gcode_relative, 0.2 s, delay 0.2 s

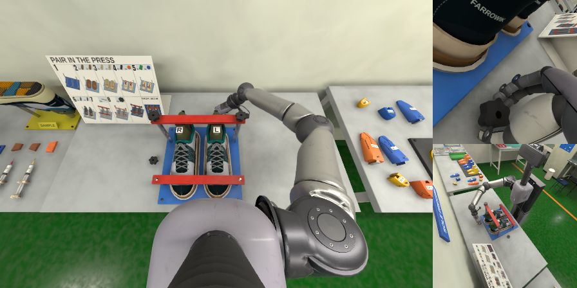R 524 -25 818, 0 0 -100, -7 100 0, 32, tips 13 14 105, 20 59 106, 5 59 106, -9 34 55. Base. Head 0 66. Camera 111 -1 1442, 41 0 -91, 0 -100 0

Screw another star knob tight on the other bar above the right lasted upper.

G91 G1 X-0.3 Y0.2 Z28.1 A0.0 B0.1 C1.0 S14.8
M100 (thumb) 0.8 6.0 -2.1
M100 (index) -0.1 -3.4 -0.1
M100 (middle) 0.0 -2.7 -1.3
